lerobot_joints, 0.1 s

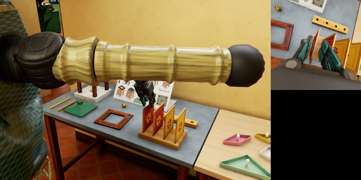R joints 116 87 42 134 46 66 78, 557 -456 191, 45 -16 -88, -33 -94 1, 30. Torso joints 774. Base. Camera -474 -565 718, 90 16 -41, 17 -98 0
{"j1.pos": 115.8, "j2.pos": 87.2, "j3.pos": 42.3, "j4.pos": 134.4, "j5.pos": 46.1, "j6.pos": 65.7, "j7.pos": 78.3, "grip.pos": 27, "t1.pos": 774.4, "forward.pos": 0.0, "left.pos": 0.0, "turn_left.pos": 0.0}

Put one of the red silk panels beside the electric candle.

{"j1.pos": 113.5, "j2.pos": 85.5, "j3.pos": 40.3, "j4.pos": 133.2, "j5.pos": 42.8, "j6.pos": 62.8, "j7.pos": 81.5, "grip.pos": 15, "t1.pos": 774.4, "forward.pos": 0.1, "left.pos": 0.0, "turn_left.pos": 0.0}
